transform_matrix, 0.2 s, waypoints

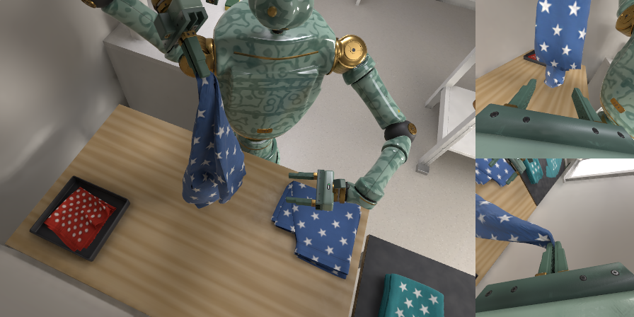R 380 -215 684, 78 36 -50, 33 45 83, 3. L 446 30 281, -25 -93 -26, -97 26 -1, 71. Base. Camera 805 -198 1090, -50 8 -86, 7 100 5
right matrix: -0.528 0.328 0.784 0.380 0.817 0.450 0.362 -0.215 -0.234 0.831 -0.505 0.684; gripper: 0.003
left matrix: -0.074 -0.966 -0.247 0.446 -0.252 0.258 -0.933 0.030 0.965 -0.007 -0.262 0.281; gripper: 0.071
base: 0.000 0.000 0.000

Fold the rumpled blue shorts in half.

right matrix: -0.603 0.279 0.747 0.378 0.762 0.477 0.437 -0.203 -0.234 0.833 -0.501 0.685
left matrix: -0.089 -0.956 -0.279 0.447 -0.269 0.293 -0.918 0.033 0.959 -0.007 -0.283 0.282
